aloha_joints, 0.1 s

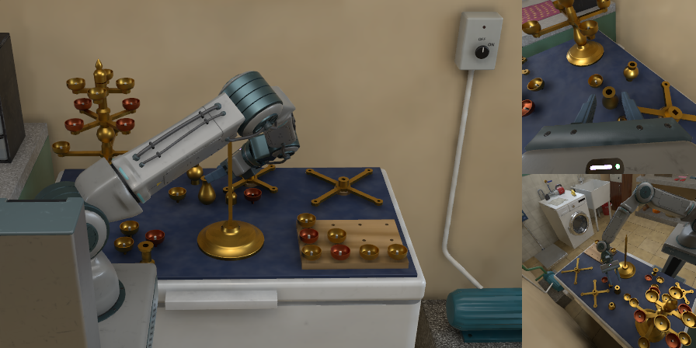R joints 64 64 38 83 22 53 64, 597 -239 102, 41 68 -61, 85 -52 -1, 46. Torso joints 607. Base. Camera -1047 -278 1019, 87 -4 -49, -4 -100 1
[1.125, 1.114, 0.662, 1.453, 0.385, 0.920, 1.118, 0.42, 0.607, 0.000, 0.000, 0.000]

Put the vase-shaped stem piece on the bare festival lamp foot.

[1.096, 1.142, 0.661, 1.457, 0.391, 0.877, 1.112, 0.42, 0.607, 0.000, 0.000, 0.000]
